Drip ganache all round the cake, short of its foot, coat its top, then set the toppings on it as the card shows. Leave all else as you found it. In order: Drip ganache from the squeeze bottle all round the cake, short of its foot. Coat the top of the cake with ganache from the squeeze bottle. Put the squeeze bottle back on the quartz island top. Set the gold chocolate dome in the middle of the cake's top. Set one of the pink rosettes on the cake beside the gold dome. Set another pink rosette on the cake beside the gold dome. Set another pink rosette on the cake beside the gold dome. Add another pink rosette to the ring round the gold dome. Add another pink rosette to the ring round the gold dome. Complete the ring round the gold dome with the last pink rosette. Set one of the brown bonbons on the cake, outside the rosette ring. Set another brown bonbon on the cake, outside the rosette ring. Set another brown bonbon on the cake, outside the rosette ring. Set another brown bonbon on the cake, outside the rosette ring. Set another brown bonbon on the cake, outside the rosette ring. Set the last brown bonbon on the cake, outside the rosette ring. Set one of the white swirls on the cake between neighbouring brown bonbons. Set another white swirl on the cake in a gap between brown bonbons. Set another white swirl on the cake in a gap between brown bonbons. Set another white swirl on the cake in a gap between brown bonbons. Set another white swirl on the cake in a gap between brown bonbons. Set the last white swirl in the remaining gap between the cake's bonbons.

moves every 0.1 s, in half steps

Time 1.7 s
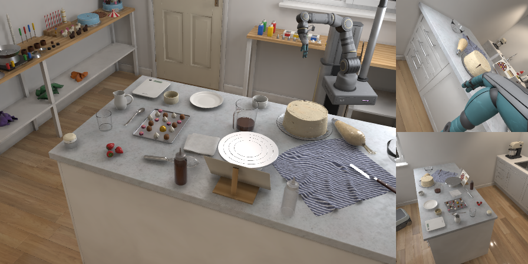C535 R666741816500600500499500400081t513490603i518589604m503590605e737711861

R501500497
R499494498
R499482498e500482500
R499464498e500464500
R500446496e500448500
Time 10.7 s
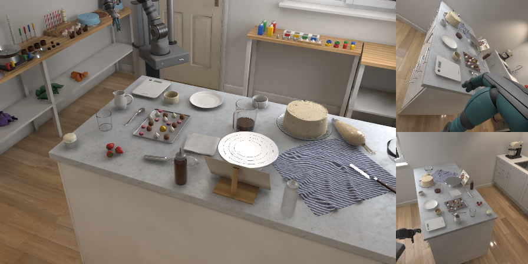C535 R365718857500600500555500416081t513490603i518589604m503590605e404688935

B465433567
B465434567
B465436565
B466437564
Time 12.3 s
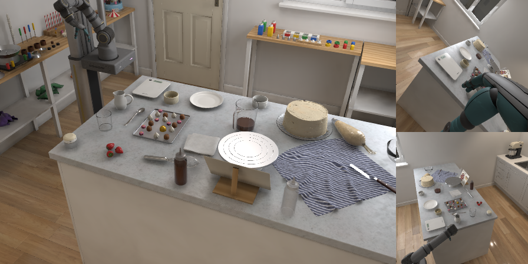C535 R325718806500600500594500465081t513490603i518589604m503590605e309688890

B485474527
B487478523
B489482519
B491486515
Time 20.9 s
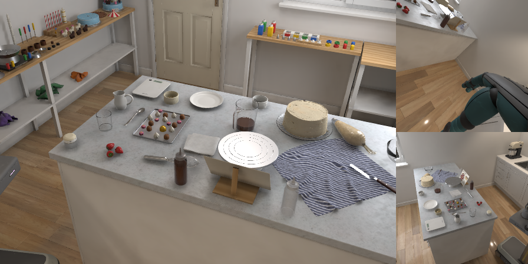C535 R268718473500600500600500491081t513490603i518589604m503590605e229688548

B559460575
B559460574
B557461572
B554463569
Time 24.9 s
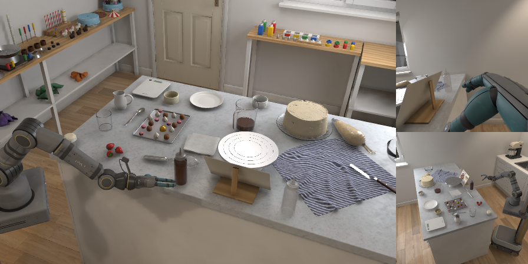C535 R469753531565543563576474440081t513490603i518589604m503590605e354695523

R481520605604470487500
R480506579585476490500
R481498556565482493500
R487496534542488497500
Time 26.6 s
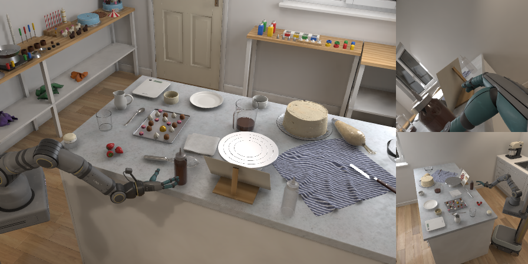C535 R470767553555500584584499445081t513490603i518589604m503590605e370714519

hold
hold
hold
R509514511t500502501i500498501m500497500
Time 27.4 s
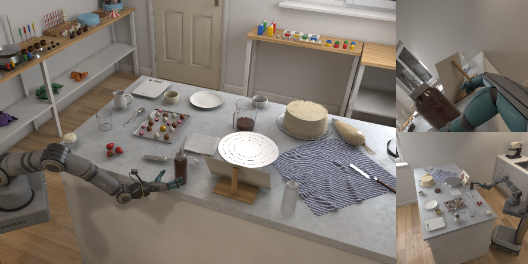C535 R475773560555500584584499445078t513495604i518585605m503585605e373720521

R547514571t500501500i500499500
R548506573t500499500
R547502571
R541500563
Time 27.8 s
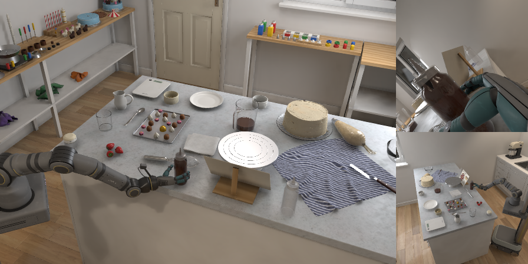C535 R483775571554500584584500446076t513495605i518583605m503584605e377727528

R534498551
R521498532
R510498517
hold
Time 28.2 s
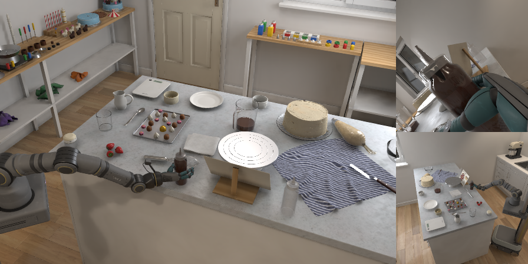C535 R486774577555500584584500445076t513495605i518583605m503584605e378731532

hold
hold
R497498499t500503500i500497500m500497500
R495498498t500505500i500495500m500495500
R495498498i500495500m500495500
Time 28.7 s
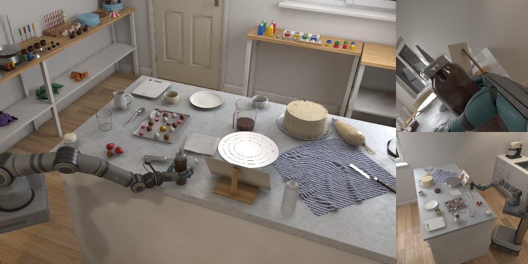C535 R486774577555500584584500445071t513497605i518580605m504581605e378731532

Rt500504500i500495500m500495500
R497498499t500504500i500495500m500495500
Rt500505500i500495500m500495500
Ri500495500m500495500
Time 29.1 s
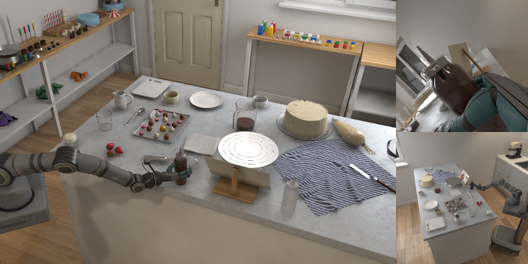C535 R485774577555500584584500445060t513502605i518574605m504575605e378731532

Rt500504500i500495500m500495500
Rt500504500i500495500m500495500
Rt500504500i500501500m500495500
Rt500504500i500502500m500495500
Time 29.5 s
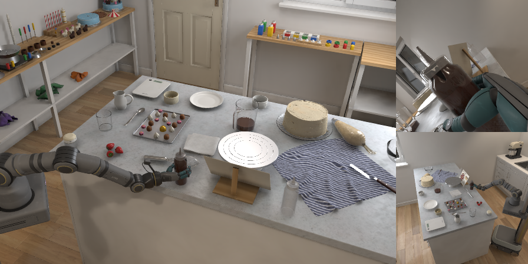C535 R485774576555500584584500445051t513507605i518570605m504570605e378730532

Rt500504500m500495500
Rt500504500m500495500
Rt500504500m500495500
Rt500504500m500495500
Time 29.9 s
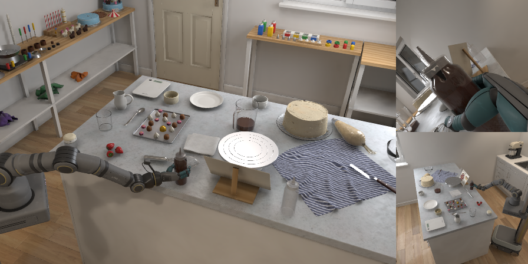C535 R485774577555500584584500445044t513511605i518572605m504564605e378730532

Rt500504500m500495500
Rt500504500m499500500
Rt500502500i500498500m500499500
Rt500506499i500495500m500498499
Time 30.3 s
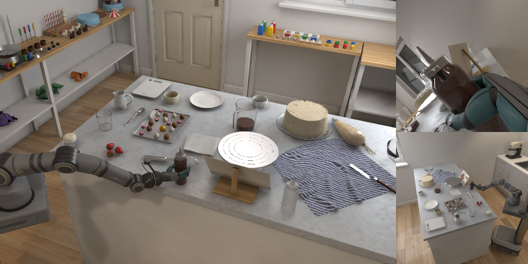C535 R485774577555500584584500445041t513514605i518572605m503562606e378730532

Rt500509499i500492500m500495499
Ri500494500
Rt501510499i500493500m500493499
Rm500494498
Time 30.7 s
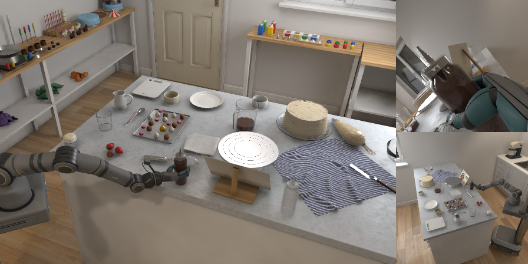C535 R485774576555500584584500445036t513516604i518568605m503561606e378730532

hold
hold
R500476500
R500450500t500508499i500496500
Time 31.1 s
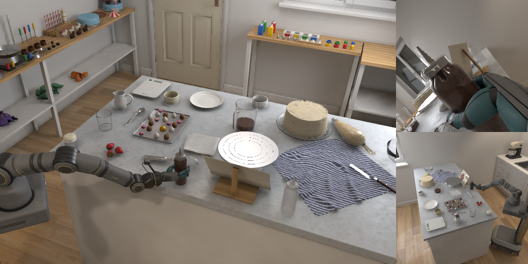C535 R485774576555500584584500445035t513516604i518568605m503560605e378730531

R498414501t500507499
R493388499t501507499m501495499
R483372497i500497500
R470366491
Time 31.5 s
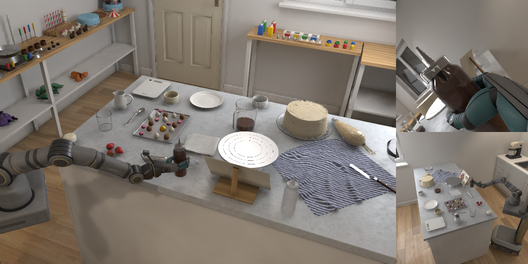C535 R484759576555500584584500445035t512516604i518568605m504560606e375720530

R451368489
R436376485t502506500
R419388481
R407398478
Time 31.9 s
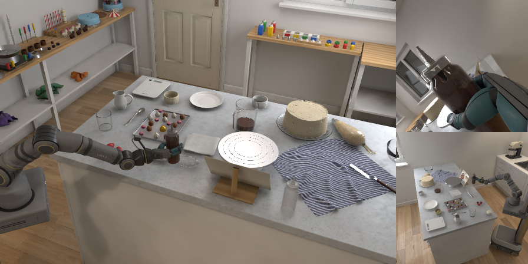C535 R476740574555500584584500445036t512516604i518568605m504560606e364703528

R396410474
R389420473
R387432472
R389442473
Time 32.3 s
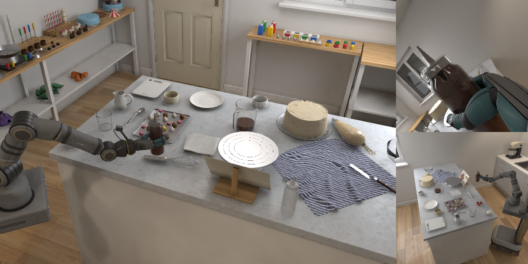C535 R459727570555500584584500445036t512516604i518568605m504560606e347689528

R404456477
R425470483
R454482490
hold
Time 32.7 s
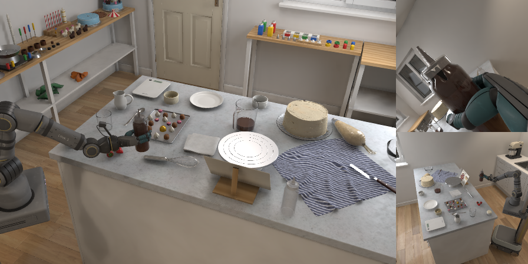C535 R446721567555500584584500445036t512515604i518568605m504560606e333683531

hold
hold
hold
hold
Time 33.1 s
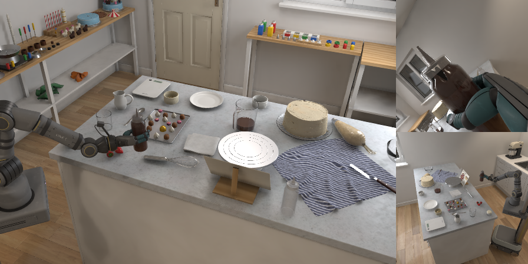C535 R445721567555500584584500445036t512515604i518568605m504560606e332683532

B496503495
B490509486
B483516475
Rt503507499 B476523465
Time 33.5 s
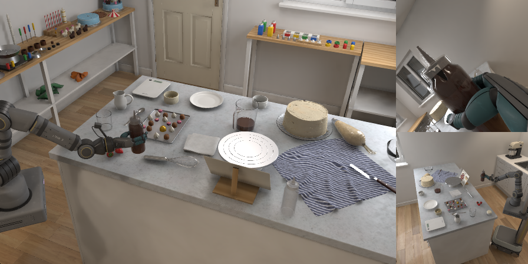C535 R442721563558500582582500442036t512516604i518568605m504560606e327683532

B470529456
B465535448
B460540441
B456544435
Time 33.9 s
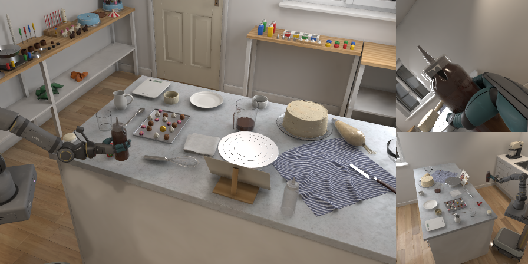C535 R427721550569500572572500431035t514516604i518568605m504560606e309683536

B454547430
B452549427
B451550426
Rt500506499 B451551426
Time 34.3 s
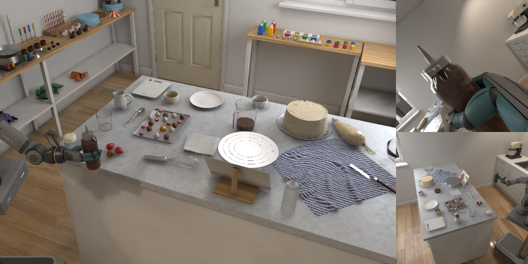C535 R402721535583500556556500417035t514516604i518568605m504560606e284683547

R500498500 B452550427
B454548430
B457544434
B461540440
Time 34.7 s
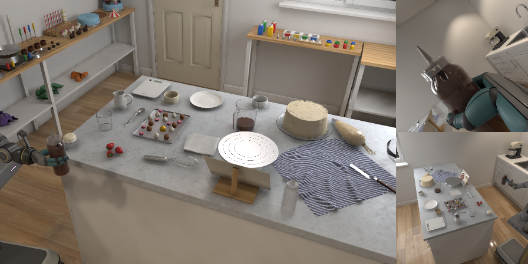C535 R376720527593500537537500407035t513516604i518568605m504560606e263682562

B465535447
B470529455
B476523465
B482516475
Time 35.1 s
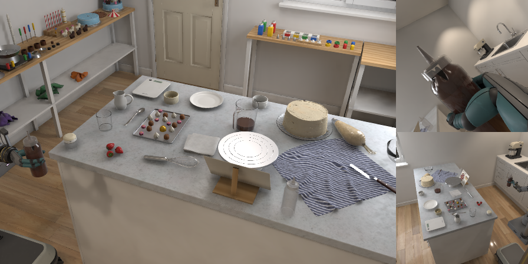C535 R358720524597500524524499403035t513516604i518568605m504560606e251682574

B489510485
hold
hold
hold
